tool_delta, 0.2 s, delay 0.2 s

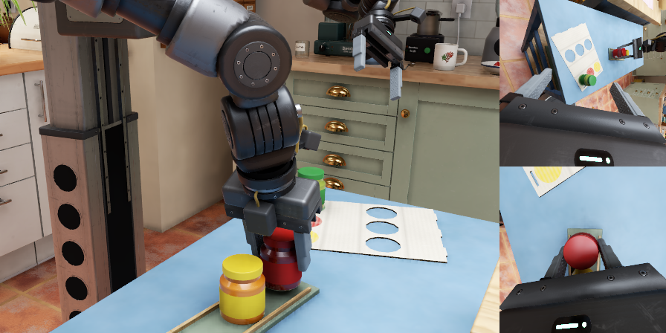R 44 336 646, 15 94 31, 89 0 -45, 54. L 254 172 1074, -11 69 -72, -73 -55 -42, 110. Base. Camera 396, 0 31 95, 100 -1 0

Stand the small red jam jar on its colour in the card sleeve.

R585479507500500500488 L500500499500500500500 B500500500
